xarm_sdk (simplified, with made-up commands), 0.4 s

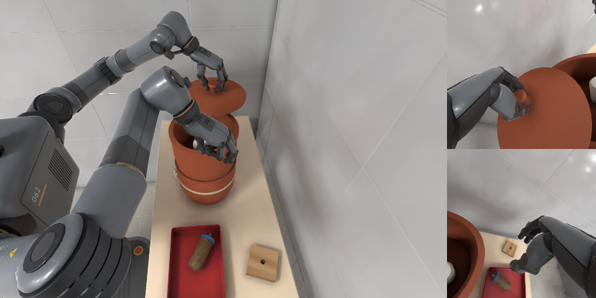R 544 -5 421, 1 1 -100, 87 -50 0, 52, tips 17 12 123, 27 81 124, 6 81 124, -13 40 67. L 591 291 433, 9 -2 -100, -94 33 -10, 19, tips 16 -29 123, 25 -65 125, 6 -65 125, -14 -58 121. Camera 471 -431 908, 15 66 -74, 98 -20 2
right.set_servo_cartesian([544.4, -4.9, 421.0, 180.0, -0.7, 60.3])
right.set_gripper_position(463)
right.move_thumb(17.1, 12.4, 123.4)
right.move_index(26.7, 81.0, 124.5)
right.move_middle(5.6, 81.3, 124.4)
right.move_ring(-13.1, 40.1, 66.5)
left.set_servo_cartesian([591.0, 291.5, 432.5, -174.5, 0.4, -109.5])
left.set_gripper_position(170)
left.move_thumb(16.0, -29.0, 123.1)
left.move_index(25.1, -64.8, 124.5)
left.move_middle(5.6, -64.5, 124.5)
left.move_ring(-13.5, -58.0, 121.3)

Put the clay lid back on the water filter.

right.set_servo_cartesian([547.6, -28.4, 419.8, 179.9, -0.5, 60.3])
right.set_gripper_position(468)
right.move_thumb(17.2, 12.3, 123.4)
right.move_index(26.6, 81.3, 124.5)
right.move_middle(5.6, 81.2, 124.4)
right.move_ring(-13.4, 40.1, 65.8)
left.set_servo_cartesian([547.2, 204.1, 434.6, -174.5, 0.7, -99.4])
left.set_gripper_position(38)
left.move_thumb(22.2, -65.1, 107.0)
left.move_index(23.2, -40.0, 114.6)
left.move_middle(4.6, -49.2, 118.0)
left.move_ring(-13.7, -57.9, 121.3)
